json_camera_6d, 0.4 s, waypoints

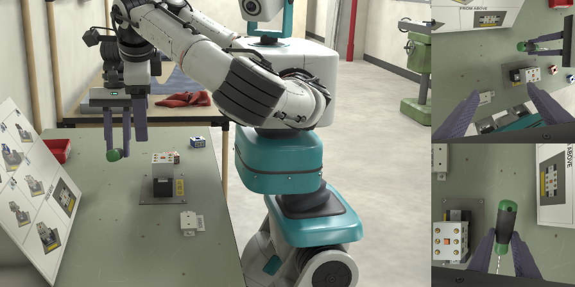R -250 22 1301, 0 99 15, -100 -1 4, 31. L -156 -52 1073, -5 72 69, -9 -70 71, 92. Base. Camera 538, 1 -95 -31
{"right": {"position": [-0.250, 0.022, 1.301], "rotation": [-0.044, 0.147, -0.988, -0.999, -0.008, 0.043], "gripper": 0.031}, "left": {"position": [-0.156, -0.052, 1.073], "rotation": [-0.995, 0.031, -0.098, -0.092, -0.696, 0.712], "gripper": 0.092}, "base": [0.000, 0.000, 0.000]}

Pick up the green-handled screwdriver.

{"right": {"position": [-0.207, -0.049, 1.331], "rotation": [0.038, -0.264, -0.964, -0.998, 0.033, -0.048], "gripper": 0.000}, "left": {"position": [-0.168, -0.094, 1.167], "rotation": [-0.995, 0.031, -0.097, -0.083, -0.797, 0.598], "gripper": 0.071}, "base": [0.000, 0.000, 0.000]}
